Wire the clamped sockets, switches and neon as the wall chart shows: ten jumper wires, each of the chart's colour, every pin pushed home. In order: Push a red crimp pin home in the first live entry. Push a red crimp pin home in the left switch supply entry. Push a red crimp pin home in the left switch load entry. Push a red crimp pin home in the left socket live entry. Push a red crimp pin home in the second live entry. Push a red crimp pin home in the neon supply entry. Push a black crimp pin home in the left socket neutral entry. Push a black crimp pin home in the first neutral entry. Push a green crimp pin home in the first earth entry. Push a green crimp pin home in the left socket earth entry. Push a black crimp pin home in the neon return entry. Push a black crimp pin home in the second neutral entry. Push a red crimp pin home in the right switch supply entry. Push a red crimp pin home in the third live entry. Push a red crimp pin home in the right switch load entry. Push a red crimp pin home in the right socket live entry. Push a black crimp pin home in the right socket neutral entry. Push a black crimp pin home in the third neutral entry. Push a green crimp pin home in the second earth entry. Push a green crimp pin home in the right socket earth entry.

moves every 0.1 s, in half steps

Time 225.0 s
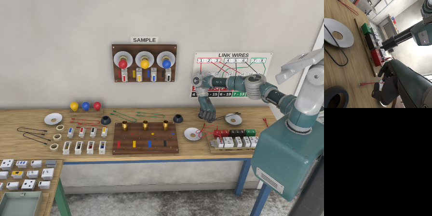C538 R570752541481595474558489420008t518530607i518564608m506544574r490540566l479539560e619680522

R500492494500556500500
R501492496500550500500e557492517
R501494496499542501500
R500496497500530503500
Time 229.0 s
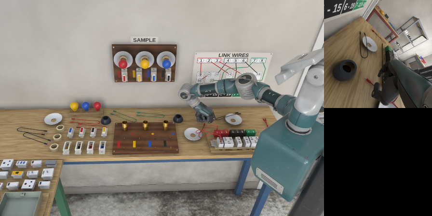C538 R571757542507598483597489480008t518530607i518564608m506544574r490540566l479539560e607677518

R496530504538502493500
R499528501530502493500
R500524500520500494500
R500518500511500497500
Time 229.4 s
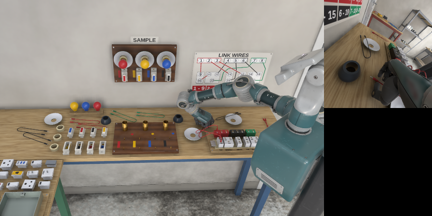C538 R571764544513599509597489477008t518530607i518564608m506544574r490540566l479539560e604679516

R500512497
hold
Rt500500501
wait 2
R504500499t500504501i501495499
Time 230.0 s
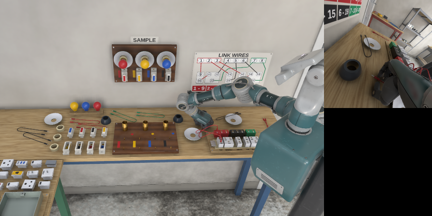C538 R571765544513599511597490476007t518532605i518563608m506544574r490540566l479539560e604680515

R504498499i501495500
Ri501495500
Ri500495500
R501498496t500501501i500495500
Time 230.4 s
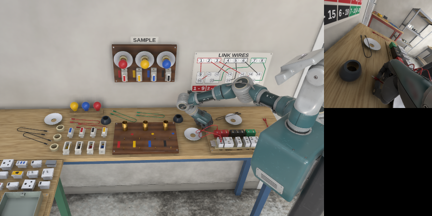C538 R571765545513599511597490476000t518536606i519557608m506544574r490540566l479539560e604680515

Rt500501501i500495500
Rt500502500i501495499
Rt500503500
Rt500503498i501496498r500500499
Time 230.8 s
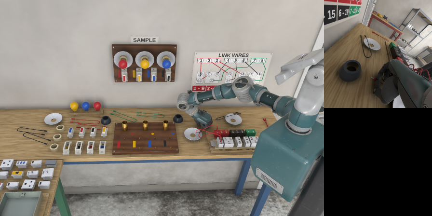C538 R571765544513599511597490476000t518537607i519553608m506543574r490540566l479539560e604680515

Rm500500499r500500498l500500499
R501494496t500504497i500495497m500500498l500500498
R500488497r500500498
R500480497t501505497i501494497m500500498r500500498l500500498e499484501
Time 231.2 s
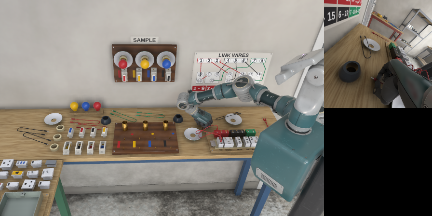C538 R571763544513599511597489476000t518537606i519553608m506543572r490540564l479540558e605679516

R500474497t501506497
R500470497
R501472496t501508496i502493495m500500499r500501499
R501482496
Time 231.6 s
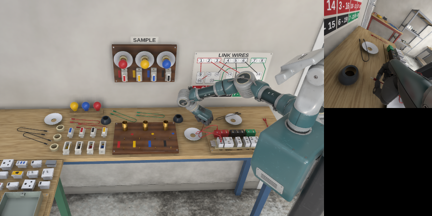C538 R571758544513599511597489476000t518537606i521552608m506544570r490541563l479540557e606674517

Rt501509496i501491495m500500499l500500499
hold
Rt501510495i500490494m500500499r500500499
Rt501511494i502489493
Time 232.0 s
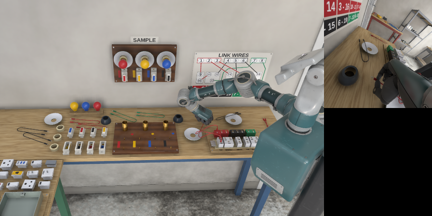C538 R571758544513599511597489476000t518537606i519552608m506543569r490541562l478540556e606674517

Rt501512493m500500498r500500498l500501499
Ri502488492m500500497r500500497l501501498
Rt501513493i502488492l501501498
Ri502487491m500500497r500501497l500501498
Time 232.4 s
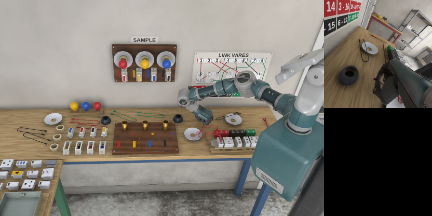C538 R571758544513599511597489476000t518537606i520552609m506544566r490541559l479541554e606674517

Rt502514492l500500498
hold
Ri503486490m500501498r499501498l500501498
hold
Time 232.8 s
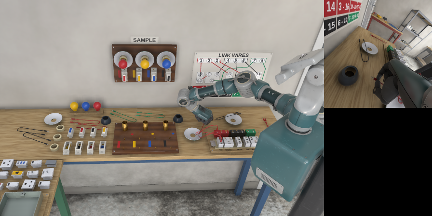C538 R571758544513599511597489476000t518537606i519552609m506544564r490542557l478541552e606674517

hold
hold
hold
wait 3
R500476494499502501500
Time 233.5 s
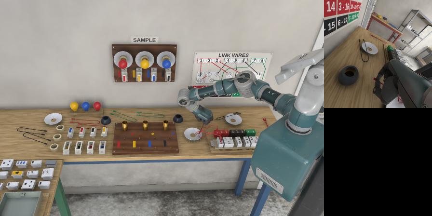C538 R571757544513599511597489476000t518537606i519552609m506545563r490543556l478542551e606674517

R503450491494506503500
R508426486490512504500
R513414476482520507500t502515491i504485489
R518412465473532513500t502518489i504483487
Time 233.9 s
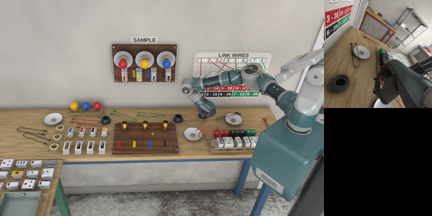C538 R573742541509600499594491466000t518537606i519552609m506545563r490543556l478542551e612666521

R525424455465544519500t503521486i505481484
R531450449462548524500t503523484i505479482
R531474449462550530500i505478482
R532490447462550533500t504524483i506478481
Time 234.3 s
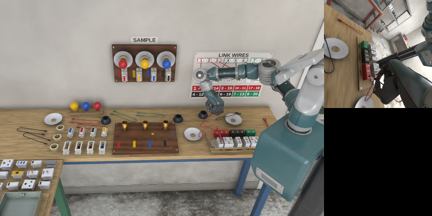C538 R577732531490597477581494442000t518538606i519552609m506545563r490543556l478542551e632663527

R531496446465550536500i506477480l500499501e615498509
R532504445469548537500t504525482r500500501e622502499
R529508445473548541500t503525481i506476479e633526488
R532518445478548543500e641544474
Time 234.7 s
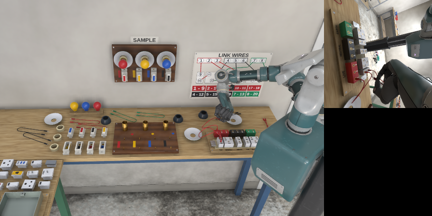C538 R583732520455583466557497418000t518538607i519552609m506545563r490542557l478541552e658665527

R532524447481548543500t504526480i507475477e637540461
R529534450485542538500e610528460
R524542459489536534500t504527479i507474476r500501499l501501499e586524461
R517542469493526527500
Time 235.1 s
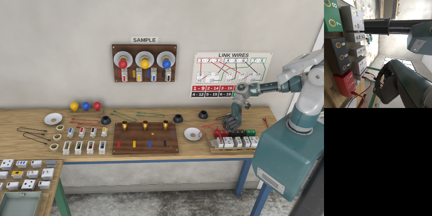C538 R588739510424561478527499404000t518538607i519553609m506545563r490543556l478542551e682671519

R513534479497518517500
R506520486500508508500
hold
R500500497
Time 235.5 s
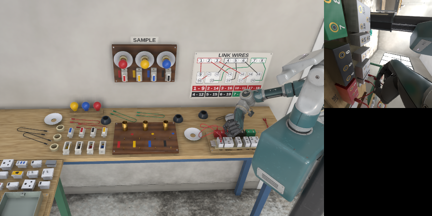C538 R589742509419556482522500402000t518538607i519553609m506545563r490543556l478542551e687674516

R500500497500500500500
hold
R500498497
hold
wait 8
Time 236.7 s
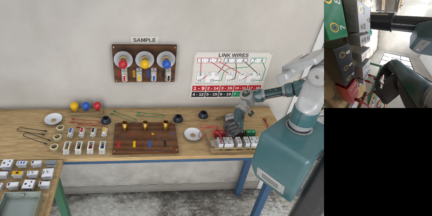C538 R589742509419556482522500402000t518538607i519553609m506545563r490543556l478542551e687674516

hold
hold
hold
hold
hold
hold
hold
hold
hold
hold
hold
Rt504528477i507474475
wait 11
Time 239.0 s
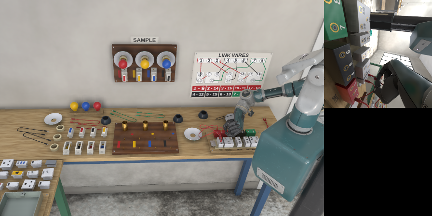C538 R589742509419556482522500402000t518538607i519553609m506545563r490543556l478542551e687674516

hold
hold
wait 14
R500500497499500510500
R503502497499500518500
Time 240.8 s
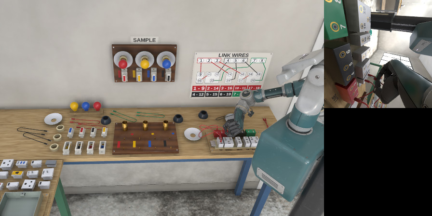C538 R589742509418554481522500402000t518538607i519553609m506545563r490543556l478542551e687674516

R507506499497500525500
R507506499497500531500
R507510499497500534500
R506512497497498534500
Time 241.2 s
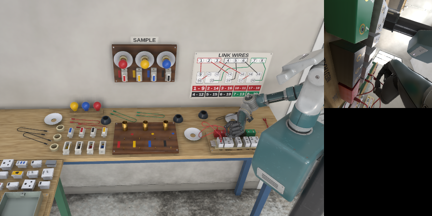C538 R590743509408535481522503402000t518538607i519553609m506545563r490543556l478542551e689677514

R504512496497498528500
R503510497497500520500
R503510497499500513500
R501510496
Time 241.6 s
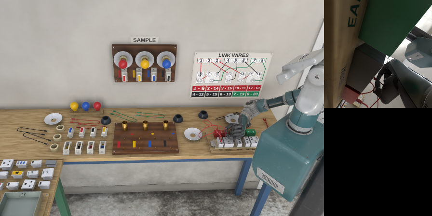C538 R591745509404519479522504402000t518538607i519553609m506545563r490543556l478542551e688681514

R500506497500500503500
hold
hold
hold
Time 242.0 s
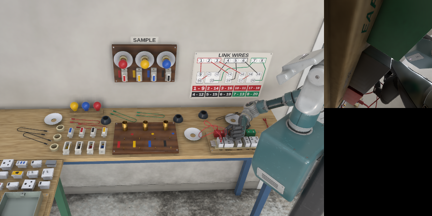C538 R591746509404518479522504402000t518538607i519553609m506545563r490543556l478542551e688682514

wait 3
R500500497
R500504497
R500508497
R500508497
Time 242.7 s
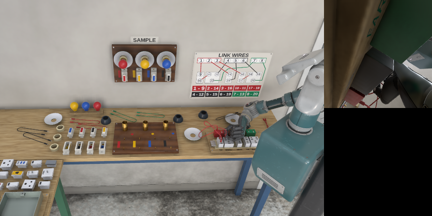C538 R591747509404518479522504402000t517538607i519553609m506545563r490543556l478542551e687683514

hold
hold
hold
R500498497491498497500
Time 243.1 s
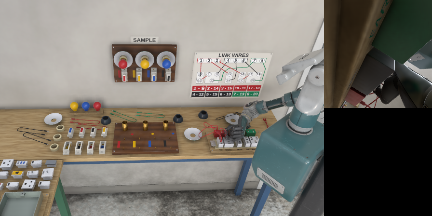C538 R591747509404518479522504402000t517538607i519553609m506545563r490543556l478542551e687683514

R500494497484498496500
R499494496489500497500
R500498494
R500502494
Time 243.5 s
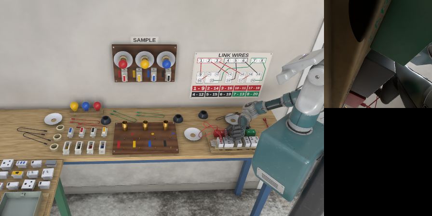C538 R591747508404518478522497403000t518538607i519553609m506545563r490543556l478542551e686684515

R500506497
hold
hold
R500500497504500501500
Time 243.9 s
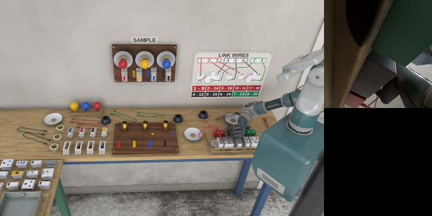C538 R591747508404518478522497403000t517539607i519553609m506545563r490543556l478542551e686684515

R500496497509500503500
R501496499507500501500
R503496500
R501502499
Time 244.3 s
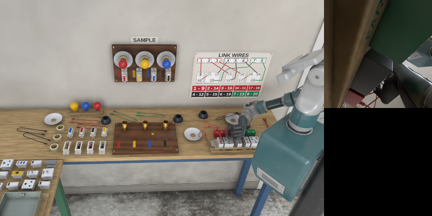C538 R591746509404518478522501402000t517539607i519553609m506545563r490543556l478542551e687683514

R500506497
hold
hold
hold
R500500497
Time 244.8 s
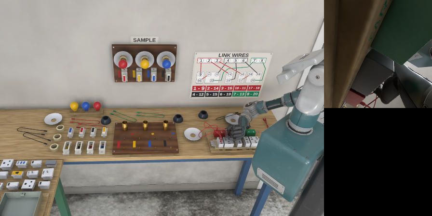C538 R591747509404518478522501403000t517539607i519553609m506545563r490543556l478542551e687683514

R500496497
R497496494
R494496494
R494502494
